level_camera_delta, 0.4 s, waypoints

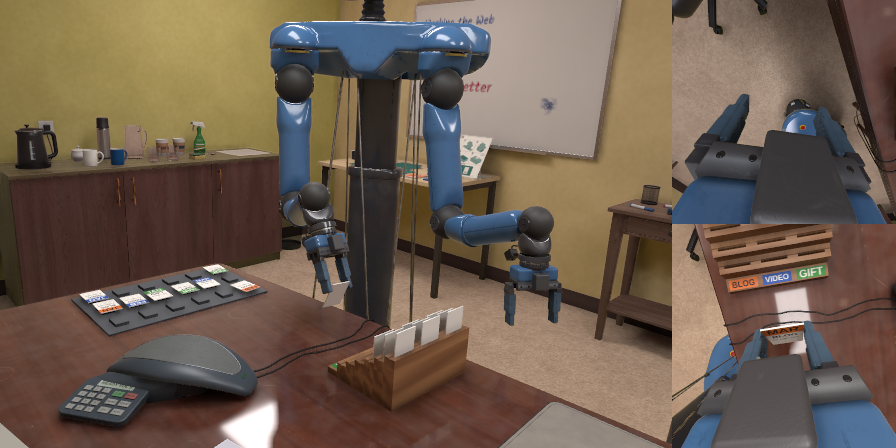R 18 466 1199, 28 87 -41, -74 -8 -66, 53. L 471 511 1152, 5 99 -9, -99 4 -11, 94. Base. Camera 598, 1 25 97, 100 -3 0

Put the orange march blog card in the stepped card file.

R634487435469497476496 L500500500 B500500500
